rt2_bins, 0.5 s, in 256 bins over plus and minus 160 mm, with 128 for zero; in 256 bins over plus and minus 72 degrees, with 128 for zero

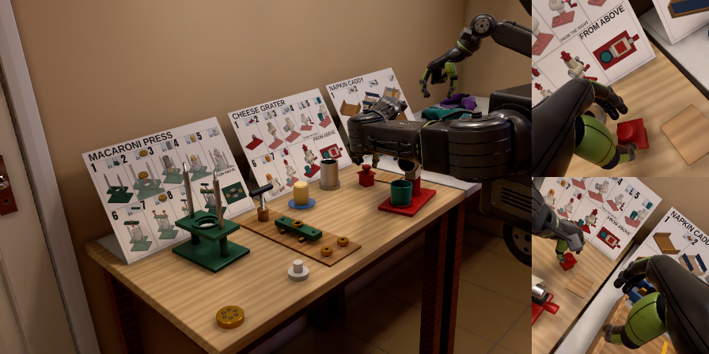R 590 -227 278, -8 14 -99, 89 46 0, 52, tips 15 13 124, 24 80 126, 7 80 126, -10 41 66, -22 39 59. L 673 -26 79, 4 -16 -99, -96 -26 0, 41, tips 15 -19 124, 24 -75 125, 6 -74 125, -10 -40 66, -22 -39 59. Base. Camera -495 843 611, 85 -38 -36, -43 -90 -8

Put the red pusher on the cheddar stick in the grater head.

0 128 128 128 128 128 128 116 128 128 128 128 128 128 128 128 128 128 128 128 128 128 128 128 128 121 128 128 128 192 128 123 128 128 134 128 128 134 128 128 128 128 128 128 128 128 128 128
